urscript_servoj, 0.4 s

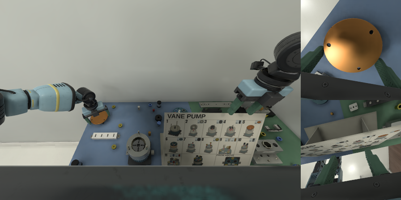R joints 109 71 -86 125 102 -100 55, 333 -324 319, 0 0 -100, 1 -100 0, 59. L joints 94 42 -121 77 -85 57 -115, 498 333 32, 0 0 -100, 51 -86 0, 110. Torso joints 516. Base. Head 0 46. Camera 94 0 622, 70 0 -72, 0 -100 0
servoj([1.9055, 1.2375, -1.4950, 2.1895, 1.7820, -1.7467, 0.9683]) # right
rq_move(117) # right
servoj([1.6423, 0.7355, -2.1125, 1.3515, -1.4781, 0.9876, -2.0037]) # left
rq_move(0) # left
set_torso([0.516])
set_base([0.000, 0.000, 0.0000])
set_head([0.0000, 0.8003])

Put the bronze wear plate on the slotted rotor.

servoj([1.9054, 1.2388, -1.4950, 2.1906, 1.7821, -1.7466, 0.9682]) # right
servoj([1.6547, 0.7429, -2.1107, 1.3653, -1.4788, 0.9981, -2.0033]) # left
rq_move(23) # left
set_base([0.000, 0.000, -0.0003])
